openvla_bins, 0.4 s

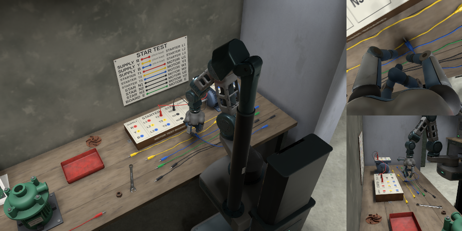R 122 90 1639, 6 74 67, 77 39 -50, 0, tips 0 -35 157, 19 0 157, 0 -23 98, -20 0 157. Base. Camera 2006, -7 -74 -67

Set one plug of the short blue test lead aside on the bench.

128 128 128 131 150 148 0 128 128 128 128 128 128 128 128 128 128 128 128 128 128 128
